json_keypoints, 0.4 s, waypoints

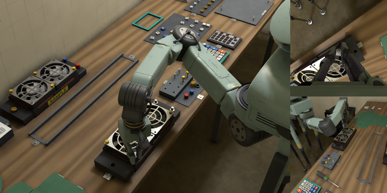R 488 229 81, 0 0 -100, 50 87 0, 14. Base. Camera 20 813 1025, 43 -59 -68, -80 -60 1
{"arm": {"points": [487.7, 228.9, 201.3, 479.8, 214.7, 81.2, 496.6, 243.7, 81.3]}, "base": [0.0, 0.0, 0.000]}

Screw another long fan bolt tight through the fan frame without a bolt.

{"arm": {"points": [488.6, 223.3, 201.1, 496.0, 208.5, 81.1, 481.0, 238.5, 81.2]}, "base": [0.0, -0.1, 0.000]}
